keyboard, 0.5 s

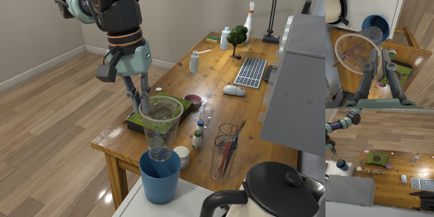R -44 292 434, 16 99 -4, -96 16 24, 7. Base. Camera 624, 0 57 82, 100 0 0

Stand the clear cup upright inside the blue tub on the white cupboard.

> a1 f28 s3 k1 l1 x7
